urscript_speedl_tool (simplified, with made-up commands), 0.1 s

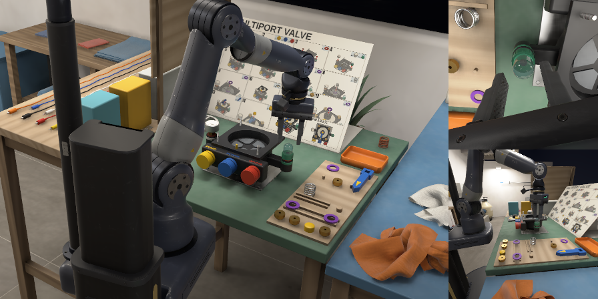R 213 734 1427, 0 100 0, -98 0 17, 41. Base. Camera 870, 2 48 88, 100 -4 0

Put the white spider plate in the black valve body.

speedl(in_tool([-0.024, 0.025, -0.039, 0.00, 0.00, -0.70]), a=5)
rq_move(203)
set_base([0.000, 0.000, 0.00])
